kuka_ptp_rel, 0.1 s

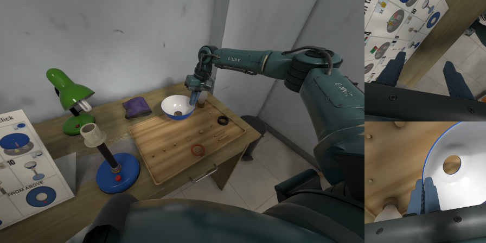R joints 92 44 -100 70 -73 76 24, 567 -267 111, 1 25 -97, 1 97 25, 3. L joints 115 73 -88 108 105 -111 -20, 381 360 300, 1 0 -100, -85 -52 -1, 64. Torso joints 321. Base. Head -22 45. Camera 105 -31 501, 66 -26 -71, -37 -93 0

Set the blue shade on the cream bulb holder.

R: PTP_REL {A1 1.88, A2 0.10, A3 0.50, A4 4.06, A5 -0.06, A6 0.86, A7 4.28}
R: GRIP(3.7)
